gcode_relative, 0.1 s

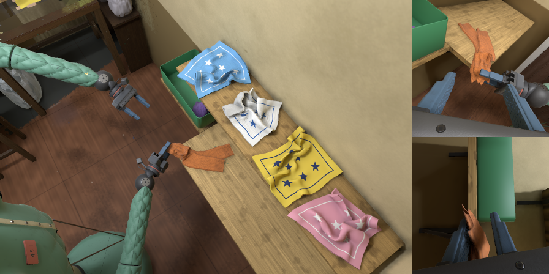R 678 224 791, 89 46 0, -10 19 98, 29. L 644 370 943, 38 -80 -47, -86 -49 15, 70. Base. Camera 525 -362 2079, 23 37 -90, 83 -55 -2

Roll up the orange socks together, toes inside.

T1 G91 G1 X0.3 Y-0.8 Z-2.3 A0.0 B0.0 C0.0 S21.0
